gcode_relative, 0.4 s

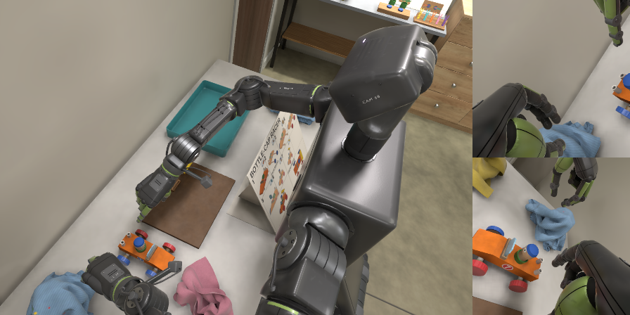R 455 127 151, 23 7 -97, 20 97 12, 57, tips 15 -2 125, 15 96 126, 6 44 74, -9 40 66, -21 39 59. L 444 347 175, 39 13 -91, -88 36 -32, 20, tips 15 -29 125, 24 -64 125, 6 -64 126, -10 -40 66, -22 -39 59. Base. Camera 132 454 963, 17 -60 -78, -91 -40 11

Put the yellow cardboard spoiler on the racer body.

T1 G91 G1 X8.5 Y-91.6 Z-2.9 A0.6 B-9.8 C3.4 S60.6
T1 M100 (thumb) 0.0 -3.4 -0.9
T1 M100 (index) 0.0 2.3 -0.7
T1 M100 (middle) 0.0 -1.0 0.1
T1 M100 (ring) -1.0 0.0 0.0
T2 G91 G1 X0.0 Y0.0 Z0.0 A0.0 B0.0 C0.0 S20.6
